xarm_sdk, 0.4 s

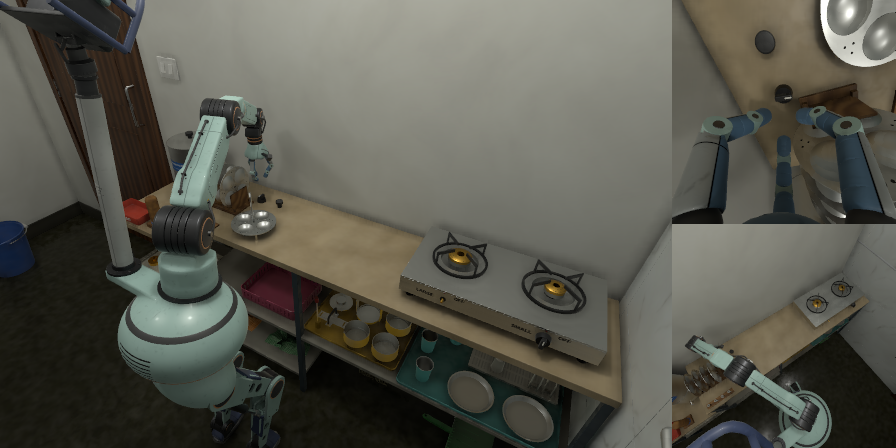R 573 279 131, 1 1 -100, -70 72 0, 34, tips 0 -25 146, 21 12 146, -22 13 147. Base. Camera -521 -721 917, 71 40 -58, 50 -86 1
arm.set_servo_cartesian([572.9, 279.4, 131.0, -180.0, 0.7, -135.7])
arm.set_gripper_position(203)
arm.move_thumb(0.0, -24.9, 146.5)
arm.move_index(21.4, 12.1, 146.3)
arm.move_middle(-22.0, 12.6, 146.8)
base.move(0.0, 0.0, 0.0)

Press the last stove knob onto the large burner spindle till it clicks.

arm.set_servo_cartesian([573.2, 279.0, 93.0, -179.9, 0.9, -135.7])
arm.set_gripper_position(207)
arm.move_index(21.4, 12.0, 146.4)
arm.move_middle(-22.3, 12.7, 146.9)
base.move(0.0, -0.2, 0.0)
